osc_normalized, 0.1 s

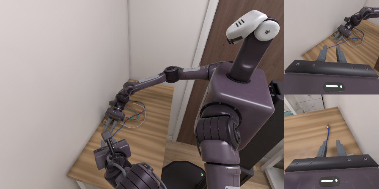R 570 193 42, -7 83 -56, 100 8 0, 28. L 416 351 237, 71 -50 -50, -57 -82 0, 28. Base. Camera 153 576 730, 37 -70 -61, -87 -49 3

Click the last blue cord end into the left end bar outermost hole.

[0.000, -0.008, 0.002, 0.006, 0.001, 0.000, 0.50, 0.000, -0.010, 0.003, 0.006, 0.001, 0.000, 0.50, -0.020, 0.083, -0.001]
